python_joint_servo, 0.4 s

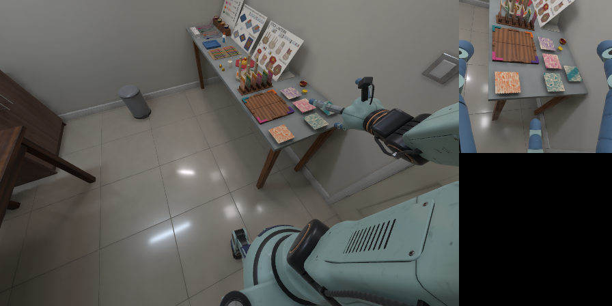R joints 58 -13 144 105 47 -31, 348 -247 392, 89 -18 -41, -24 -96 -11, 142, tips 0 -82 147, 71 41 147, -71 41 147. Torso joints 287. Base. Camera 38 193 725, 53 -13 -84, -24 -97 0
arm.servo_j([1.015, -0.234, 2.508, 1.839, 0.816, -0.548])
arm.gripper.move(0.142)
arm.move_thumb(0.000, -0.082, 0.147)
arm.move_index(0.071, 0.041, 0.147)
arm.move_middle(-0.071, 0.041, 0.147)
torso.move(0.287)
base.move(0.000, 0.000, 0.000)

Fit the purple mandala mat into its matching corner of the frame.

arm.servo_j([1.011, -0.233, 2.508, 1.842, 0.812, -0.549])
base.move(0.044, 0.033, -0.065)
